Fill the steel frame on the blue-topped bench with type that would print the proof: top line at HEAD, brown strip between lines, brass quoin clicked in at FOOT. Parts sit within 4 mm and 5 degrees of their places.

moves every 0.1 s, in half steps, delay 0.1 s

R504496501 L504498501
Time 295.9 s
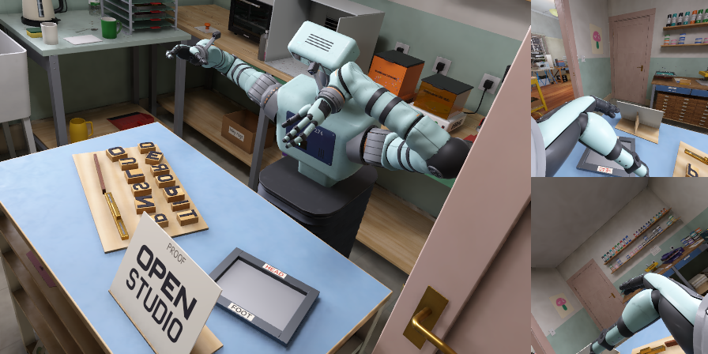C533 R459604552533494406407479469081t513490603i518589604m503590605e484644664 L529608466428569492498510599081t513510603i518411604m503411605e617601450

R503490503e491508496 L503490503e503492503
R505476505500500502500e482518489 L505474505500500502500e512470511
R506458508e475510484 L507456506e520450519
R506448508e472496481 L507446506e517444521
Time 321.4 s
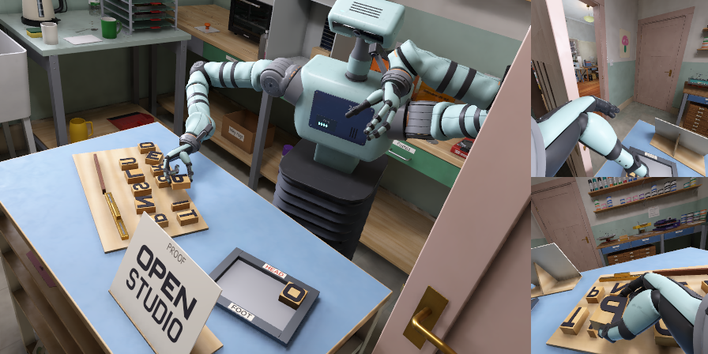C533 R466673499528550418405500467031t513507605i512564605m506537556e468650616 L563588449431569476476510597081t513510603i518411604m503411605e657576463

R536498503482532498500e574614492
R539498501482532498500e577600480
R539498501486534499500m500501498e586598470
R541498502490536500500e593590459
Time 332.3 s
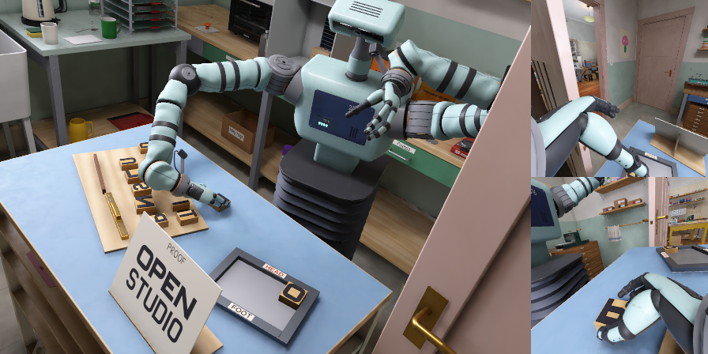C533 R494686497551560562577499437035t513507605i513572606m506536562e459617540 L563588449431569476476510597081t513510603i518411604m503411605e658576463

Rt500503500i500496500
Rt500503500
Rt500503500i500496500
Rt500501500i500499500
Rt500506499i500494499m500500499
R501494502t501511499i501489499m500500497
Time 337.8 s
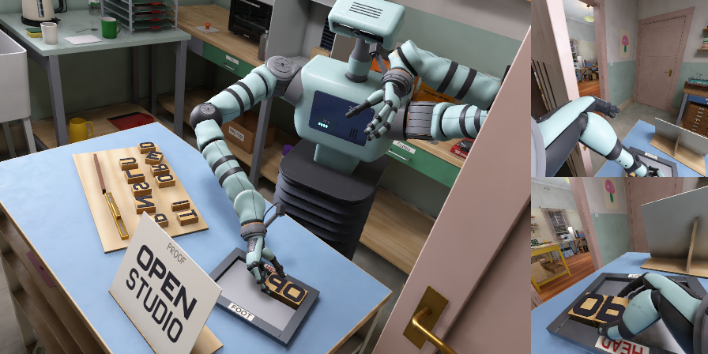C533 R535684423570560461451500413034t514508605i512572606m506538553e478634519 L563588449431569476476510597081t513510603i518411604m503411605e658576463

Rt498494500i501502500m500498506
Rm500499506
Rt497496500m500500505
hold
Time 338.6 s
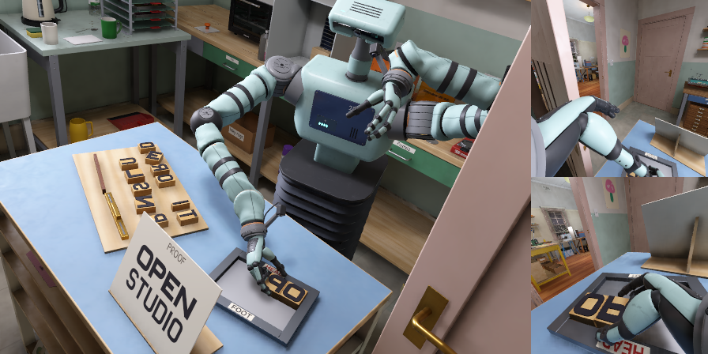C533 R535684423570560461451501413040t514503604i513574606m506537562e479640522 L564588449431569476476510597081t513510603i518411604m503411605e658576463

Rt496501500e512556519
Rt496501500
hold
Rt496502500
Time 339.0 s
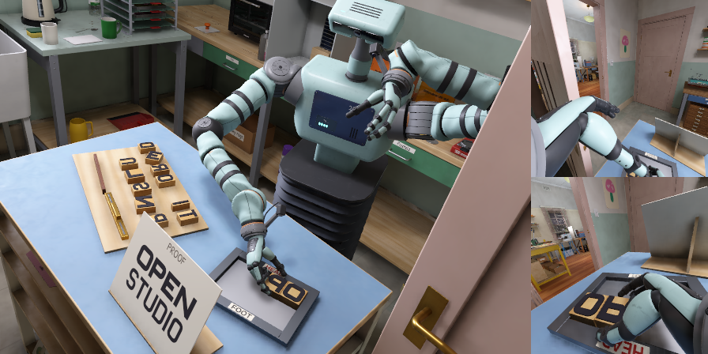C533 R535684423570560461451501413040t513503604i513574606m506536562e480647524 L564588449431569476476510597081t513510603i518411604m503411605e658576463

hold
Rt496503500
R500494502
R500478502
R493460511500502502500t497503500
R480450532501508504500t501501500
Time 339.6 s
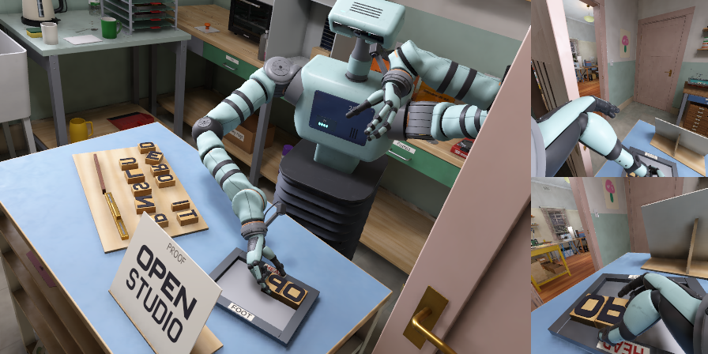C533 R535681423570560461451500413037t510505604i513574606m506536562e478645525 L563588448431569476476510597081t513510603i518411604m503411605e658576463

R464452553502512507500t503499500
R449466572506516510500t503503500i500496500
R442480584509520513500t502500500i499500500e448488559
R439488588509522513500t501503500i500498500e452484562
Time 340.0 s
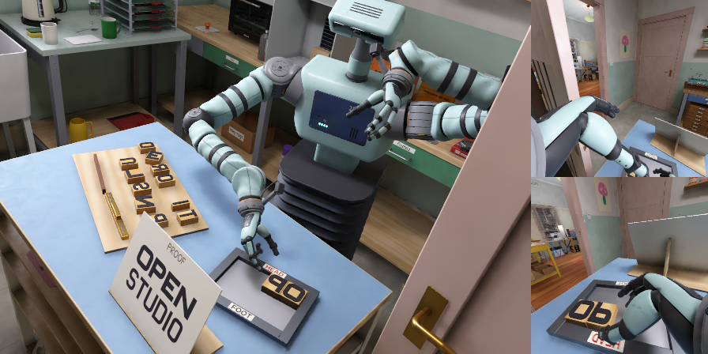C533 R526673436561565455441500419035t512507604i513572606m506536562e467643536 L564588449431569476476510597081t513510603i518411604m503411605e658576463

R437490585510522511500t501500500e455482563
R437492585512522511500i500499500e459480564
R437494587512520511500e464476563
R437492585512520511500e465470566
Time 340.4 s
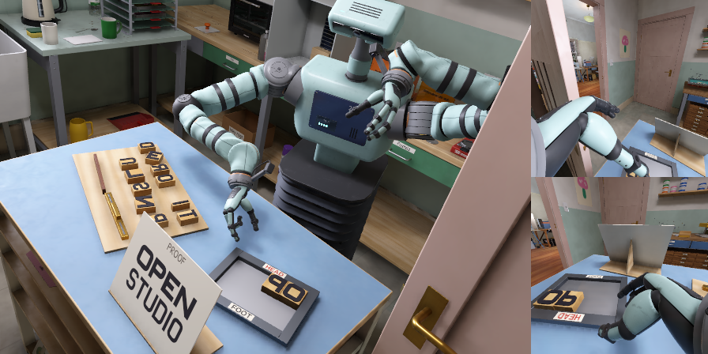C533 R511672455547574451428499430034t513507604i513571606m506536562e458639551 L563588449431569476476510597081t513510603i518411604m503411605e658576463

R437492585512522509500e471466565
R437494585511522507500e474462570
R437494585509522506500e477460575
R437496587507522504500e482456580
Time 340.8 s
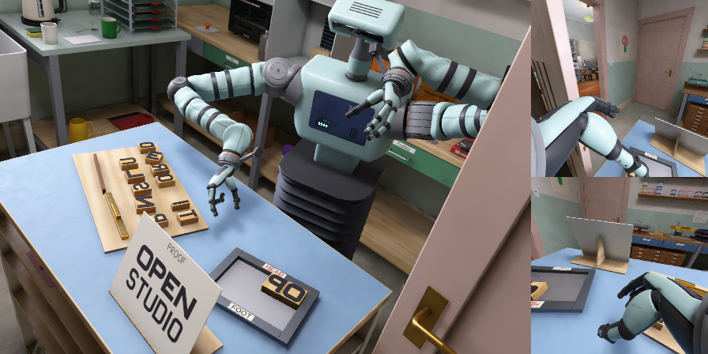C533 R497671473534580450418499443034t513507604i512571606m506536562e452631567 L563588449431569476476510597081t513510603i518411604m503411605e658576463

R437496587506522501500
R435496587502522500500
R441498580500520500500
R455498563498516500500
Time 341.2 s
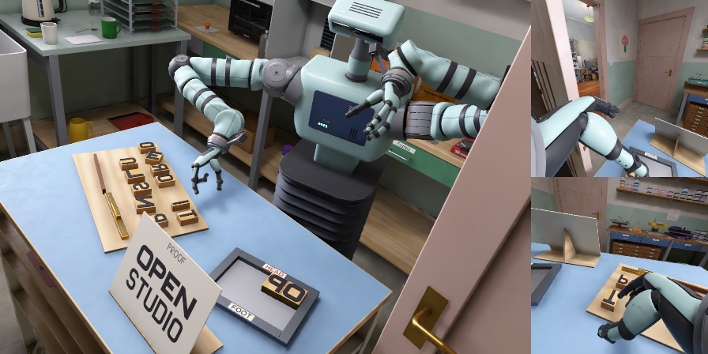C533 R482670492525581447410500457034t513507604i512571606m506536562e451619587 L563588449431569476476510597081t513510603i518411604m503411605e658576463

R468498546498512500500e511480548
R471500540498512500500e512516561
R469500544496512499500e519534571
R462500554494514499500e526520579
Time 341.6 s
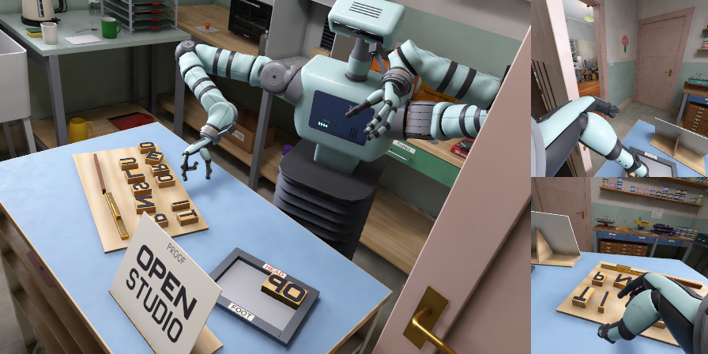C533 R475671502521580443406500466034t513507604i512571606m506536562e454618601 L563588449431569476476510597081t513510603i518411604m503411605e658576463

R455498565492516498500e528480577 Le498500500
R454500567490516498500e534474577 Le498500500
R454502567488518497500e547522594 Le498500500
R447502573488520497500e564552607 Le498500500
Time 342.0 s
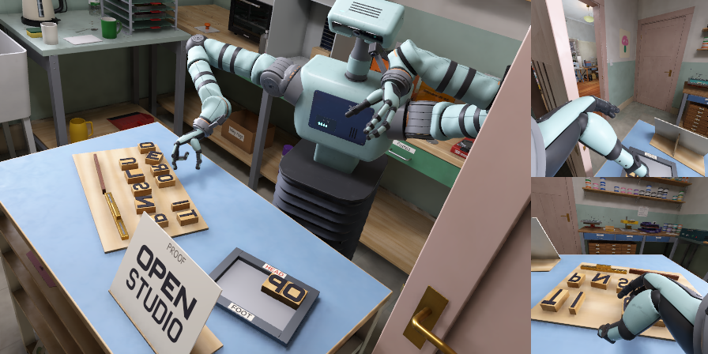C533 R466671514516576437403500475034t513507604i512571606m506536562e460615614 L563588449431569476476510597081t513510603i518411604m503411605e658576463

R438500582488522499500
R437500587485522500500e589554596
R437502589485524500500
R439504586485524500500e585538564
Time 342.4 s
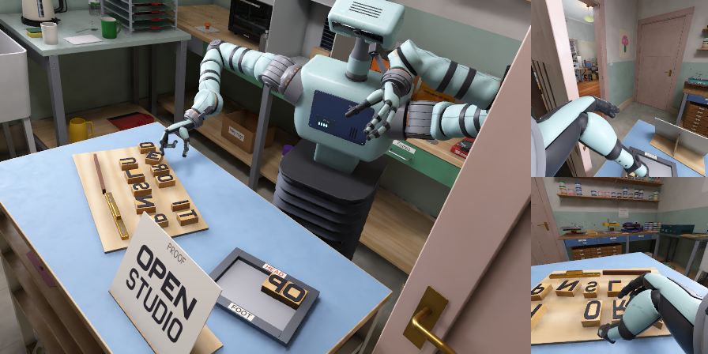C533 R451671533506568427400500492034t513507604i512571606m506536562e481627641 L563588449431569476476510597081t513510603i518411604m503411605e657576463

R446510577487520501500e579546547
R455516565489516501500e561538530
R471518540492512500500
R487518519
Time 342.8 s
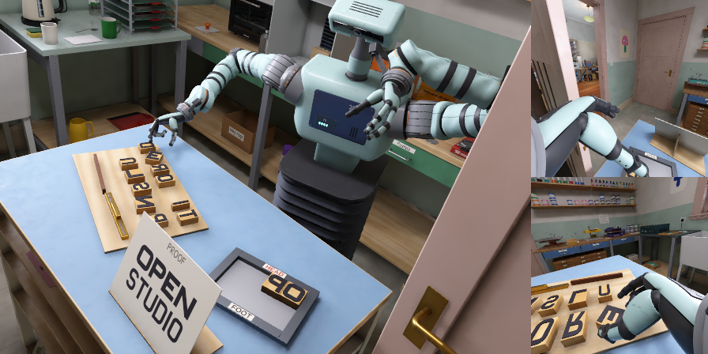C533 R439674549495562421400500506034t513507604i512571606m506536562e494634648 L563588449431569476476510597081t513510603i518411604m503411605e657576463

R496512507
R501504504500502502500
R501500502
hold
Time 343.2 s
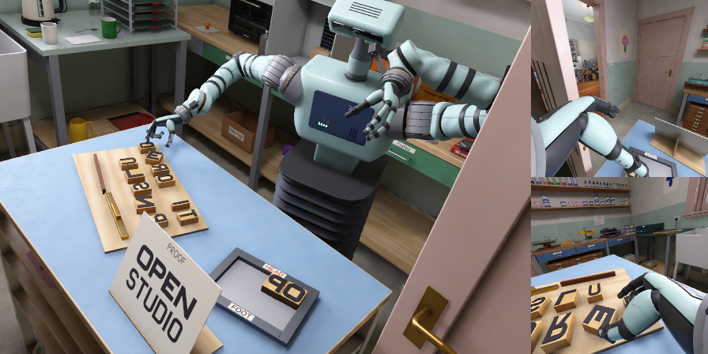C533 R438677550494561421400499508034t513507604i512571606m506536562e496636648 L563588449431569476476510597081t513510603i518411604m503411605e657576463

hold
hold
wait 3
R504494501
hold
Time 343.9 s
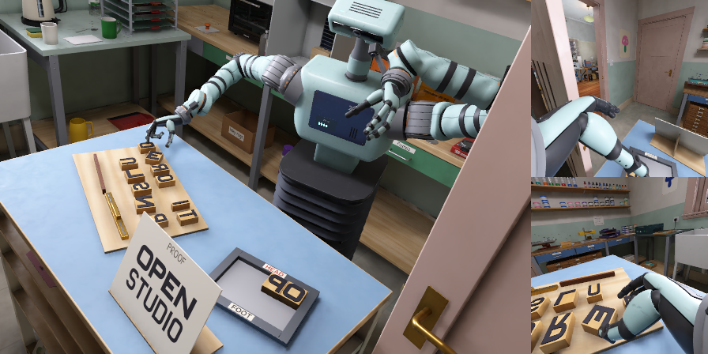C533 R438677550494561421400499508034t513507604i512571606m506536562e495636648 L563588449431569476476510597081t513510603i518411604m503411605e657576463

hold
hold
R501504486
R501510471
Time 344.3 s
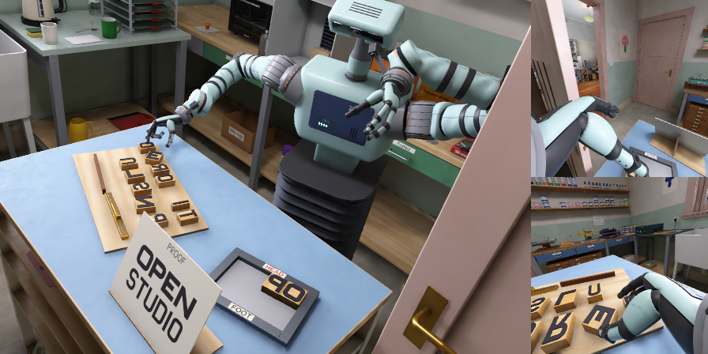C533 R438677549494561421400499508034t513507604i512571606m506536562e495638647 L563588449431569476476510597081t513510603i518411604m503411605e657576463

R499516465
R498520467t499503500i500498500
R501522480t499505500i500496500
R504520493t500505500
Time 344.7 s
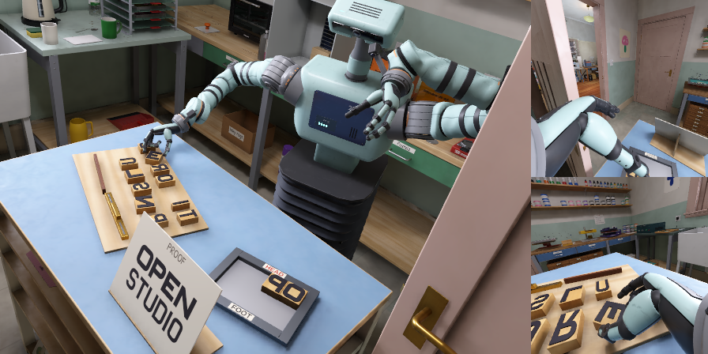C533 R437683542494561421400499508031t513509604i513570606m506536562e492645642 L563588449432569476476510597081t513510603i518411604m503411605e657576463

R502510500t500505500i500496500
Rt500504500i500495500
R502498500500500498500t500504500i500495500
R502498500t500502500i500497500
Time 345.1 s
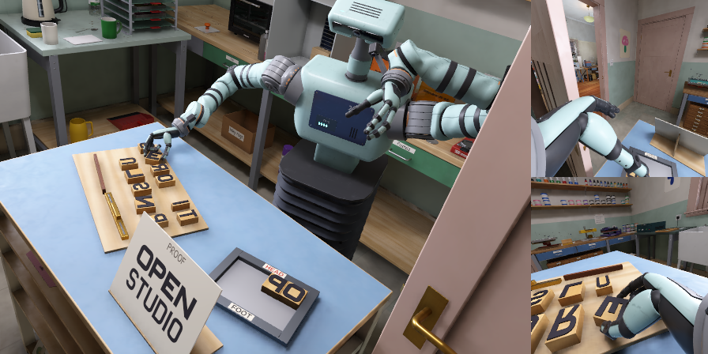C533 R437684542494561421400500508026t513512605i512566606m506536562e492647642 L563588449431569476476510597081t513510603i518411604m503411605e657576463

Rt501507499i501492499m500500498e496494501
Rt501513498i502487498m500500497
Rt501514498i502487498
R502494500t500515497i501485497m500500497
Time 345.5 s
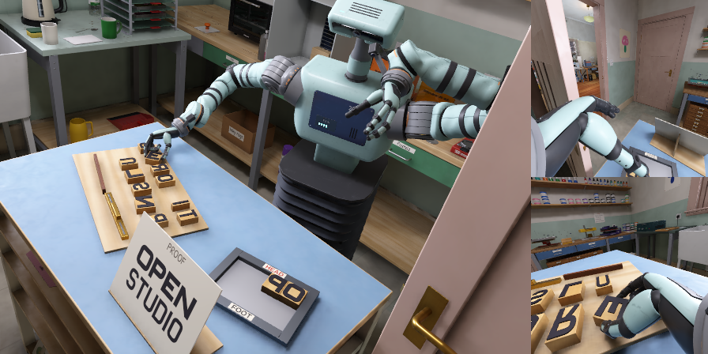C533 R437684542494561421400500508025t513513604i513565606m506537560e491646642 L563588449431569476476510597081t513510603i518411604m503411605e657576463

R502480500m500500497
R504464499
R512452493500492500500t501514498m500500497
R522448485498484501500
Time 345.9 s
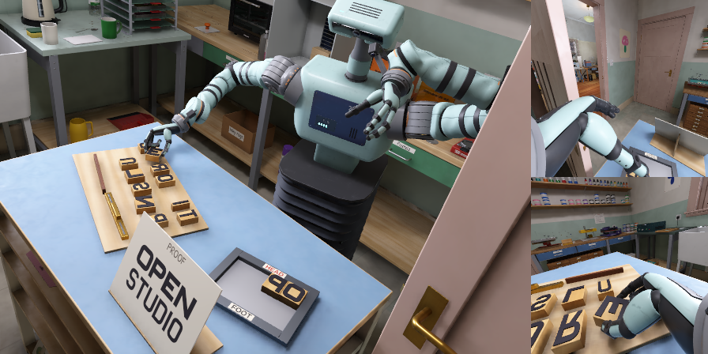C533 R438678541496561421400500505025t512513604i512565605m506537557e489641643 L563588449431569476476510597081t513510603i518411604m503411605e657576463

R535462474498476501500e475450500
R548480465500468500500m500500498e469452492
R551492461500464500500
R551498461500464500500
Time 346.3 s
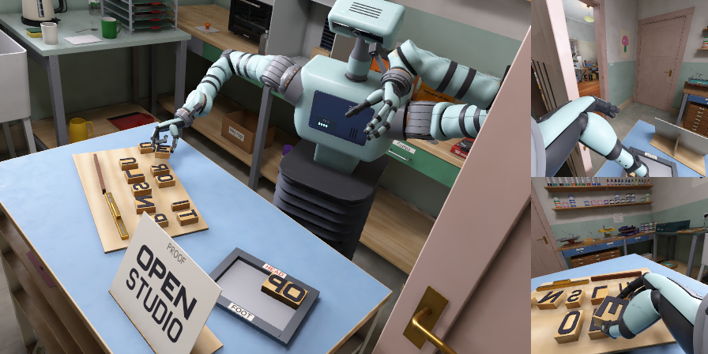C533 R448673533513561422401500483025t512513604i512564605m506537554e483631641 L563588449431569476476510597081t513510603i518411604m503411605e657576463

R551498461500462500500t501515498m500501498
R551496459500462500500
R551498459500464500500
R551498459500464500500
